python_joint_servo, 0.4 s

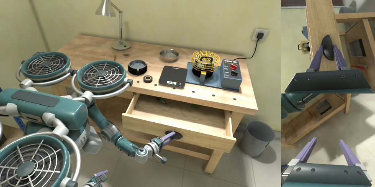R joints 15 49 -23 134 -104 73 4, 274 -72 9, 18 67 -72, 78 -54 -32, 80. L joints 40 -14 -18 57 -75 -82 171, 516 235 48, 54 82 -20, -9 -18 -98, 35. Torso joints 348. Camera 526 -406 905, -22 72 -66, 96 29 0
right.servo_j([0.267, 0.864, -0.405, 2.342, -1.823, 1.275, 0.074])
right.gripper.move(0.080)
left.servo_j([0.703, -0.237, -0.321, 0.986, -1.303, -1.424, 2.977])
left.gripper.move(0.035)
torso.move(0.348)

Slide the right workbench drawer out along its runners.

right.servo_j([0.265, 0.863, -0.406, 2.341, -1.825, 1.274, 0.073])
left.servo_j([0.701, -0.238, -0.318, 1.005, -1.296, -1.425, 2.939])
left.gripper.move(0.058)
